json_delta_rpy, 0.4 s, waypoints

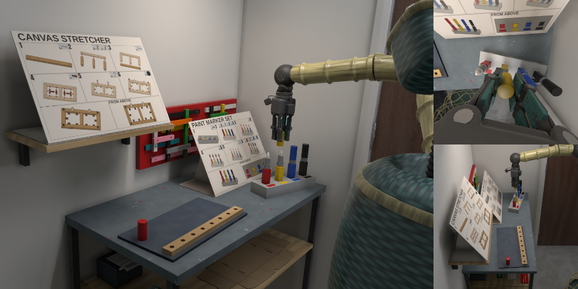R 782 -491 1024, -1 -1 -100, -17 -99 1, 24. Base. Camera -167 715 1368, 71 -65 -25, -66 -75 5

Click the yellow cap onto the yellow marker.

{"arm": {"position": {"x": -0.5, "y": 1.1, "z": -3.5}, "grip": 0.12}, "base": {"forward": 0.1, "left": 0.0, "turn_left": 0.0}}
